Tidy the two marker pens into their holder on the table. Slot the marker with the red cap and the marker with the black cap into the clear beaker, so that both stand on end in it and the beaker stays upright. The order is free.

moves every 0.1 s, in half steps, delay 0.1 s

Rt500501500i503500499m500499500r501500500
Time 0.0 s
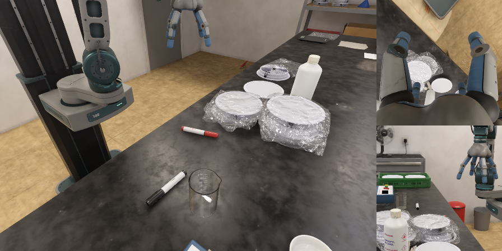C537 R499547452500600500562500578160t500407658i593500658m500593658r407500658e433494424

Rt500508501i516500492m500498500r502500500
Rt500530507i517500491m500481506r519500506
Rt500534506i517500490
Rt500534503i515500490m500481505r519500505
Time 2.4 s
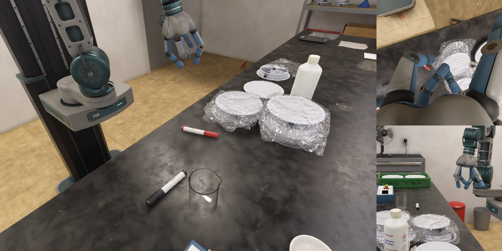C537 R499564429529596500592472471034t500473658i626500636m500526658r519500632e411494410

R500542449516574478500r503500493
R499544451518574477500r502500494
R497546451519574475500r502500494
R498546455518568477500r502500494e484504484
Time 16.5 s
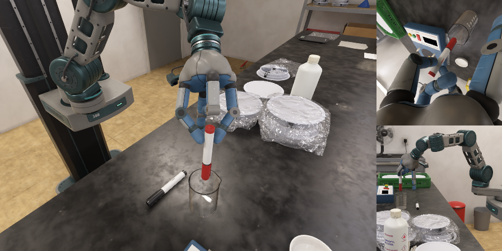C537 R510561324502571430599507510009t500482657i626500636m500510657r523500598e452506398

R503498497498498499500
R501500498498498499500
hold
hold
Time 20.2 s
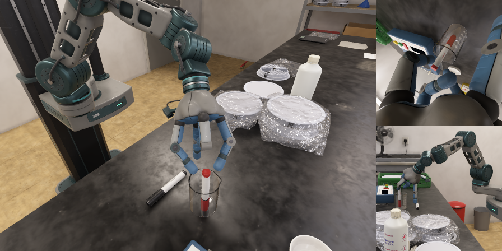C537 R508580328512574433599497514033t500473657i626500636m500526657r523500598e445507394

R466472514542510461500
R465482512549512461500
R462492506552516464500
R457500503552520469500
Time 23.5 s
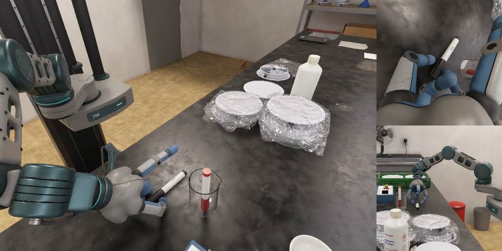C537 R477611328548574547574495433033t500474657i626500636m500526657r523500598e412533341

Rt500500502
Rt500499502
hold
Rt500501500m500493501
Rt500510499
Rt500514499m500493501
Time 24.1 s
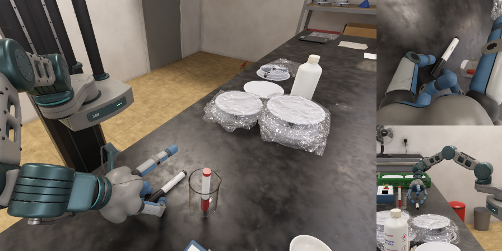C537 R477611328548574547574495433031t500475658i626500636m500525658r523500598e412533341

Rt500513499m500491499
Rt500513498m500490498
Rt500509497
Rt500504496m500488496
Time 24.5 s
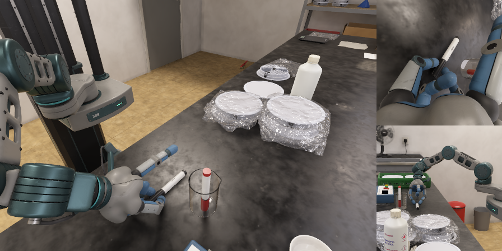C537 R477611328548574547574495433014t500487659i626500636m500520660r523500598e412533341

Rt500497497
Rt500490498
Rt500490497m500489496
Rt500493498m500491497
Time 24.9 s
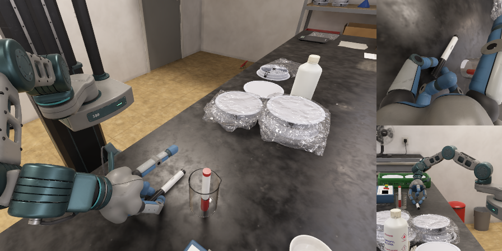C537 R477611328548574547574495433016t500479657i626500636m500514659r523500598e412533341

Rt500500499m500493497
hold
hold
Rm500495498
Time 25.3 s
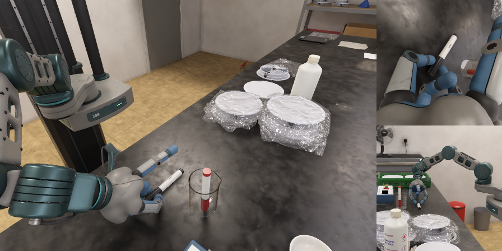C537 R477611328548574547574495433016t500474656i626500636m500510657r523500598e412533341

Rm500493497
Rm500492496
Rm500491496
R502498501
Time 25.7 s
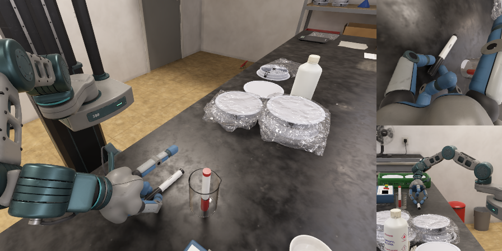C537 R477611328548574547574495433015t500474656i626500636m500508657r523500598e412533341

R502478501496498499500m500491496e493488508
R502452501490498497500e487466519
R504426501481496494500e481436538
R511412504469494492500e477418558
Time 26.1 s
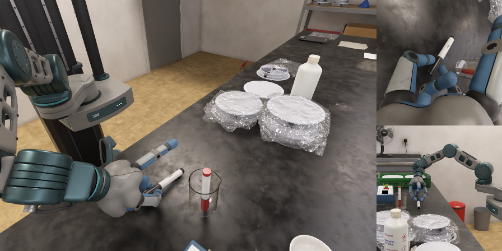C537 R478605328548576544575490434015t500473657i626500636m500507657r523500598e411530343

R517412506459490491500
R519418506451488490500
R523424507444484490500
R527430509439480493500
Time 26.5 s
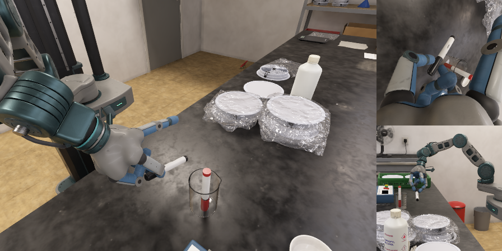C537 R482587328551583522578466447015t500473657i626500636m500507657r523500598e406512358

R531436508438478496500
R535442507437476498500
R537446508436472502500
R540452507436472504500
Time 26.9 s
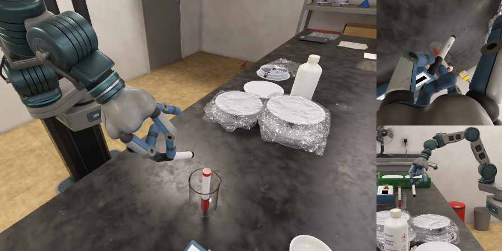C537 R489574329553585492583447483015t500473657i626500636m500507657r523500598e402501376

R542458507436470509500
R542464507436470515500
R544470508439470520500
R544478508439470524500
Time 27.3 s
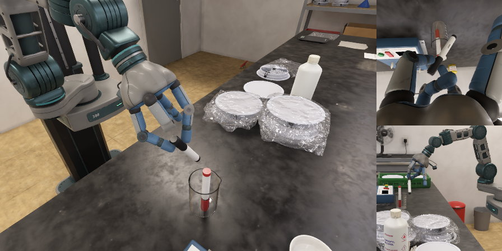C537 R498564330550578463586459531015t500473657i626500636m500507657r523500598e404496389

R540484507443472527500
R535488507446476529500
R534492507458482526500
R530496504470486522500
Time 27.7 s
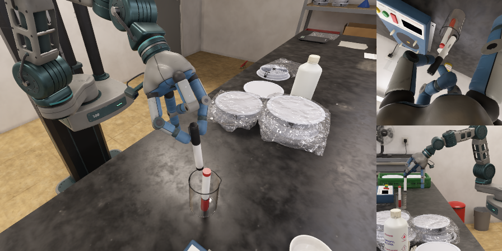C537 R505560331544570444582493556015t500473657i626500636m500507657r523500598e413497393

R522500503481492513500
R510502501
R504502501497500501500
hold
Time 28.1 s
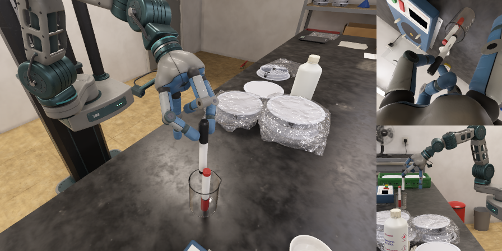C537 R508560331543567439580503559015t500473657i626500636m500507657r523500598e417497394

hold
hold
R502514501504500499500
R504530501508500501500
R503548499
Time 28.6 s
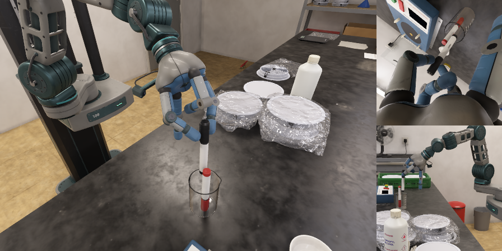C537 R508561331543568440580502559015t500473657i626500636m500507657r523500598e417498394

R500560500
R500568500
R500572500
R500564500
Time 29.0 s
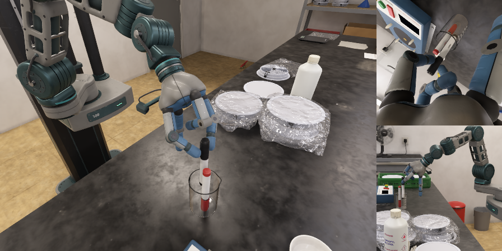C537 R508575331542569442580501559015t500473657i626500636m500507657r523500598e423500392

R499550502
R499536502
R500526500e506512496
R498514499
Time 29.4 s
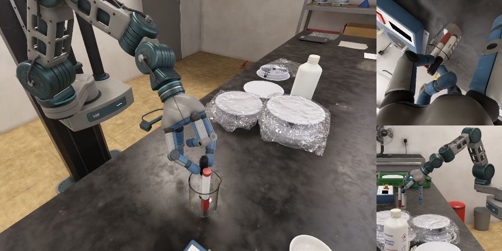C537 R509586331542569442580501559015t500473657i626500636m500507657r523500598e426503391

hold
hold
hold
Rt500501501m500507500
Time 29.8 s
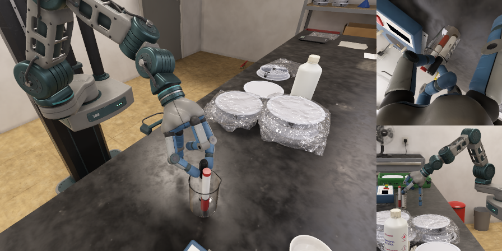C537 R508587331542569442580501559015t500473657i626500636m500507657r523500598e426503391

Rt500502502
Rm500507500
Rm500507500
Rt500500499m500507500
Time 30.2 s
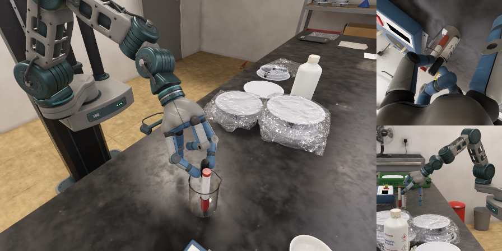C537 R508587331542569442580501559020t500475659i626500636m500514657r523500598e426503391

Rt500499499m500508500
Rm500509500
hold
hold
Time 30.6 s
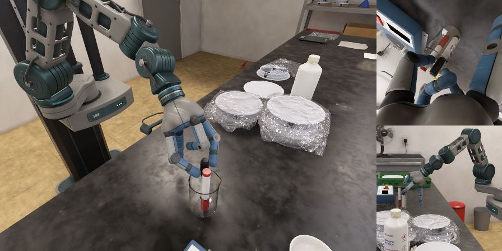C537 R508587331542569442580501559031t500474658i626500636m500524657r523500598e426503391

hold
R492478512
R484454524
R473436537
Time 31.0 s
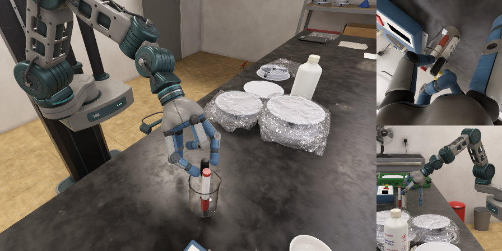C537 R507584333542569442580501559033t500474658i626500636m500526657r523500598e422501392

R466430546
R463428549
R463434549
R469448543
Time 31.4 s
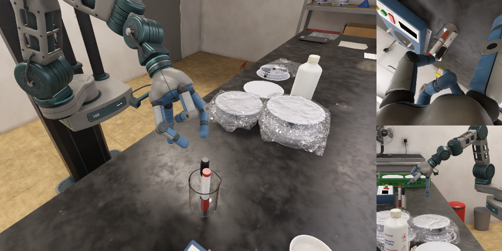C537 R501571341543569442580501560033t500474658i626500636m500526657r523500598e412496396

R477460532
R488478517
hold
R500500500
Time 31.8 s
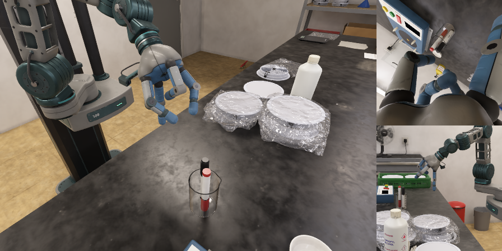C537 R496562348543569442580501560033t500474658i626500636m500526657r523500598e404494398

hold
hold
hold
hold
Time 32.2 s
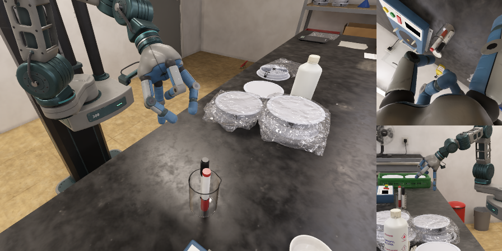C537 R496562348542569442580501559033t500474658i626500636m500526657r523500598e404494398

hold
hold
hold
hold
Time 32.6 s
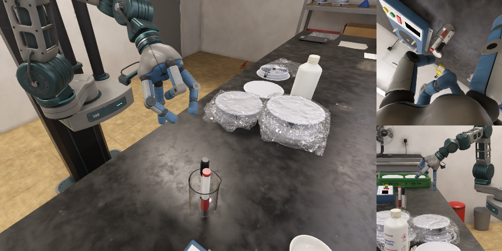C537 R496562348542569442580501559033t500474658i626500636m500526657r523500598e404494398

done
